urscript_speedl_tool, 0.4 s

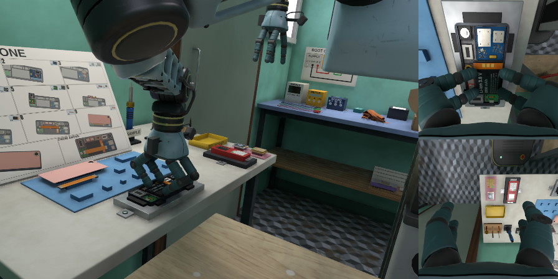R 185 -3 981, 0 100 0, -53 0 -85, 112, tips 19 -66 131, 19 66 131, -19 66 131, -19 -66 131. L -65 283 592, 0 100 0, 85 0 -53, 29, tips 19 22 109, 19 -23 109, -19 -23 109, -19 23 109. Base. Camera 1119, 3 26 96, 99 -11 0

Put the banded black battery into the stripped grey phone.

speedl(in_tool([0.000, 0.000, 0.000, 0.00, 0.00, 0.00]), a=5) # right
rq_move(0) # right
set_thumb([0.000, 0.000, 0.000]) # right
set_index([0.000, 0.000, 0.000]) # right
set_middle([0.000, 0.000, 0.000]) # right
set_ring([0.000, 0.000, 0.000]) # right
speedl(in_tool([0.000, 0.000, 0.000, 0.00, 0.00, 0.00]), a=5) # left
rq_move(178) # left
set_thumb([0.000, 0.009, 0.000]) # left
set_index([0.000, -0.010, 0.001]) # left
set_middle([0.000, -0.010, 0.001]) # left
set_ring([0.000, 0.010, 0.000]) # left
set_base([0.000, 0.000, 0.000])
